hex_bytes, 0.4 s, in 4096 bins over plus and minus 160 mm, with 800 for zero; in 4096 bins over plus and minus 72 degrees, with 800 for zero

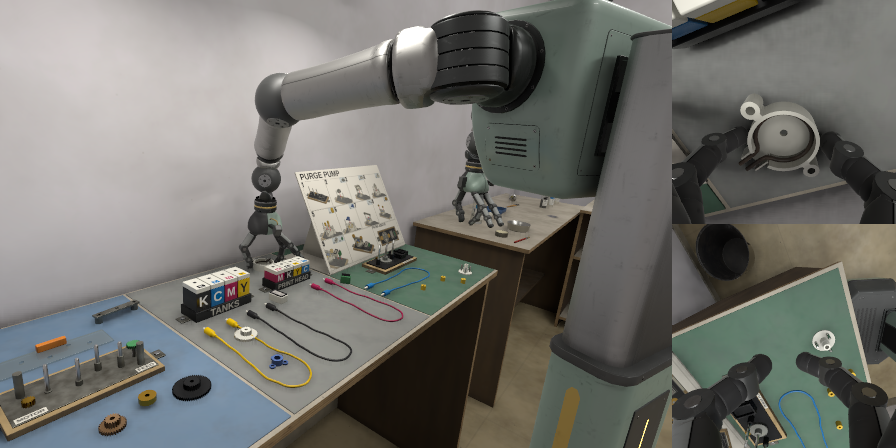R 425 279 1208, -1 100 1, 54 1 -84, 19, tips 0 -19 145, 23 102 129, 0 18 146, -23 102 129. L -173 407 1058, -1 100 1, -89 0 -45, 58, tips 0 39 145, 23 -102 130, 0 -37 147, -23 -102 130. Base. Camera 427, 2 26 97, 100 -7 0

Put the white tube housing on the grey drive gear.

800800800800800800D838008008008008008008008008008008008007FA7FD801800800800B3D8007A97EB8008408368008A77D9800840836800800800
